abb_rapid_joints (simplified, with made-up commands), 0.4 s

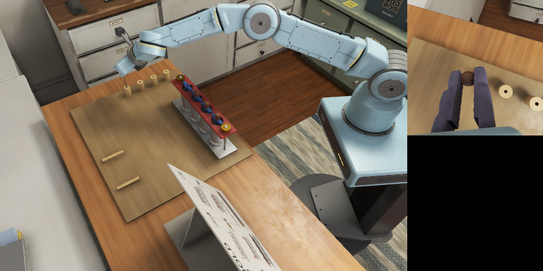R joints 21 67 22 46 -72 37 -134, 862 -241 1004, 63 -39 -67, -53 -85 1, 14. Torso joints 580. Camera 640 693 1703, -4 -64 -76, -100 7 -2
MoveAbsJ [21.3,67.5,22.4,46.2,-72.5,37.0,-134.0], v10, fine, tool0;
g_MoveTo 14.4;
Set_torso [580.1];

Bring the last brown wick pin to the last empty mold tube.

MoveAbsJ [19.8,58.4,20.6,54.3,-76.6,45.0,-125.4], v200, fine, tool0;
g_MoveTo 8.3;
